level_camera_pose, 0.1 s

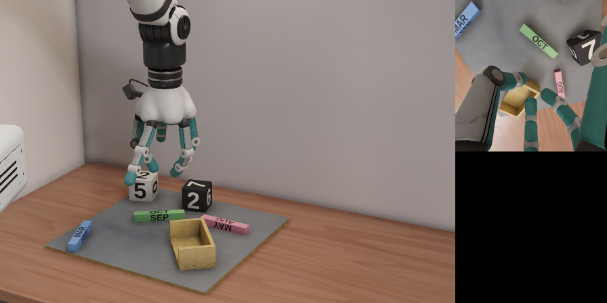R -105 485 1262, 0 100 -1, 99 0 -14, 28, tips 0 -22 146, 113 -36 129, 13 18 146, -13 18 146, -113 -37 129. Base. Camera 618, 0 34 94, 100 -1 0
R474621566500600499599500486028t500500500i500500500m500500500r500500500l500500500 B500500500

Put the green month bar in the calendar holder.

R474626568500600500589500454028
